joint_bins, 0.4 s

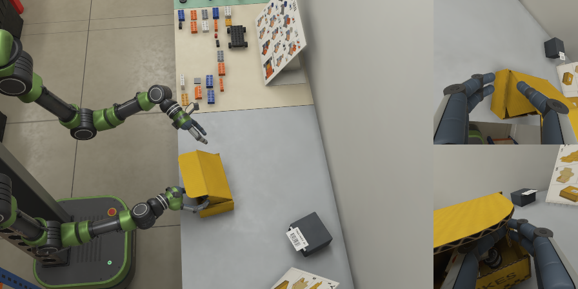R joints -9 -2 99 70 -29 33, 668 -106 921, 98 -6 -19, -8 -99 -12, 0, tips 0 -5 144, 12 8 146, -12 10 146. L joints 6 13 103 62 -70 97, 674 141 958, 60 -30 -74, 19 -85 50, 36, tips 0 27 146, 12 -26 146, -12 -26 147. Torso joints 590. Base. Camera 704 -713 2419, 1 49 -87, 100 -7 -3

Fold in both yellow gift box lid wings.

128 128 129 128 128 128 0 128 128 128 128 128 128 128 128 128 109 148 89 130 146 132 87 128 129 128 128 126 128 128 127 128 128 128 128 128
